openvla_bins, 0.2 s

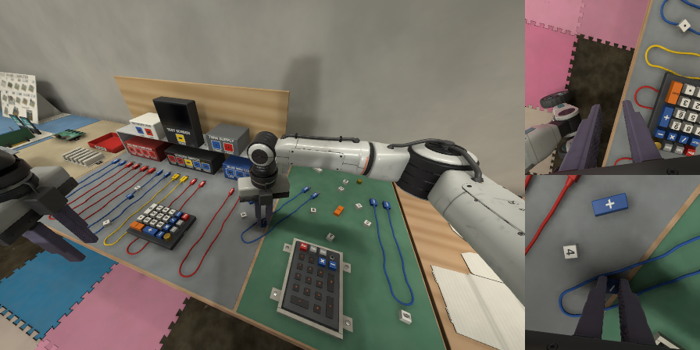R 3 142 548, 0 77 64, 99 -9 11, 16. L -380 151 369, 0 78 63, -6 -63 77, 29. Base. Head -8 39. Camera 476, 0 -78 -63

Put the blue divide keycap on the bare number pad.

129 129 127 128 92 99 27 128 128 128 128 128 128 58 128 128 128 128 128
